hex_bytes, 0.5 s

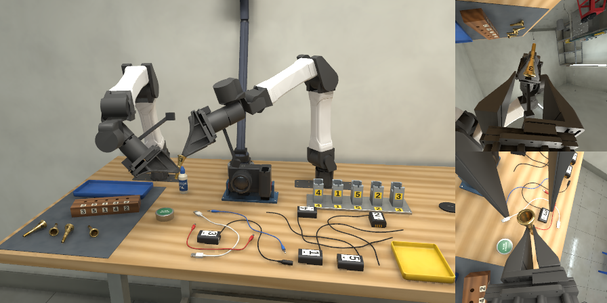R -151 371 981, 66 75 -11, 27 -37 -89, 8. L -122 335 1000, -88 34 -33, 20 -38 -90, 56. Camera 541, -1 31 95, 100 3 0

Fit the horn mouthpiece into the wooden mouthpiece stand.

800800800800800800FFF7F580D9047F97EB7F940D
